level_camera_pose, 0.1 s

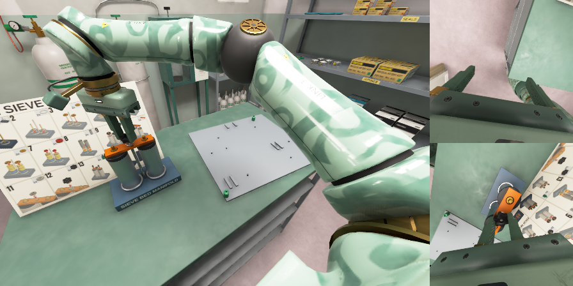R -233 248 324, 0 100 0, -97 0 25, 27. L -514 226 -52, 0 100 0, 83 0 56, 110. Base. Head -34 40. Camera 458, 0 65 76, 100 0 0
R442562331500600500403500525027 L371557237500600500583500556110 B500500500 E500500

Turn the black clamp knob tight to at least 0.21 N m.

R442562331500600500423500563000 L372557237 E501500
